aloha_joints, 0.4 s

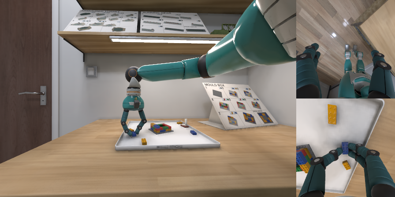R joints 93 86 -66 108 95 -83 -19, 491 -318 25, 0 1 -100, 44 90 1, 12, tips 0 -16 145, 12 14 147, -12 13 147. L joints 138 69 -84 103 -63 95 -26, 470 156 219, 0 0 -100, 0 -100 0, 126, tips 0 75 145, 12 -74 147, -12 -74 147. Torso joints 384. Base. Head -46 0. Camera 158 -65 161, 70 -72 0, -72 -70 0
[2.405, 1.212, -1.474, 1.804, -1.104, 1.660, -0.451, 1.00, 0.000, 0.075, 0.145, 0.012, -0.074, 0.147, -0.012, -0.074, 0.147, 1.619, 1.497, -1.158, 1.881, 1.650, -1.455, -0.332, 0.09, 0.000, -0.016, 0.145, 0.012, 0.014, 0.147, -0.012, 0.013, 0.147, 0.384, 0.000, 0.000, 0.000, -0.800, -0.001]

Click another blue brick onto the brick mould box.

[2.405, 1.211, -1.474, 1.804, -1.104, 1.660, -0.451, 1.00, 0.000, 0.075, 0.145, 0.012, -0.074, 0.147, -0.012, -0.074, 0.147, 1.638, 1.573, -1.123, 1.859, 1.705, -1.502, -0.130, 0.00, 0.000, -0.010, 0.143, 0.012, 0.009, 0.145, -0.012, 0.009, 0.145, 0.384, 0.000, 0.000, -0.001, -0.798, -0.001]
